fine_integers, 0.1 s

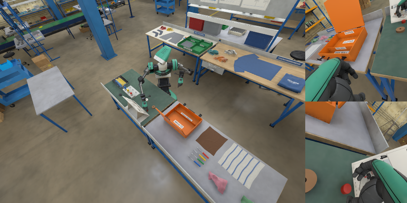R 735 -331 64, 0 0 -100, 99 14 0, 44, tips 15 17 124, 24 76 125, 6 76 125, -10 40 66, -21 40 59. L 450 203 183, 6 -19 -98, -98 19 -9, 23, tips 15 -21 124, 15 -73 125, 6 -43 74, -10 -40 66, -21 -39 60. Base. Camera 1903 -119 1656, -63 -6 -78, 5 99 -12
73457,-33074,6427,-20579,-23708,0,4435,1477,1702,12438,2369,7637,12544,607,7638,12539,-1016,3999,6584,-2114,3953,5916,45021,20301,18258,19366,-23605,2811,2262,1483,-2054,12427,1525,-7291,12540,635,-4341,7409,-951,-4003,6615,-2130,-3929,5993,0,0,0

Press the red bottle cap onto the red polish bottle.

73441,-33065,6377,-20594,-23702,2,4403,1473,1727,12436,2371,7621,12543,608,7630,12542,-1021,3989,6580,-2082,3951,5915,44998,20319,18264,19364,-23603,2815,2236,1496,-2040,12426,1520,-7296,12538,630,-4341,7419,-959,-4024,6548,-2112,-3923,5928,-1,8,3
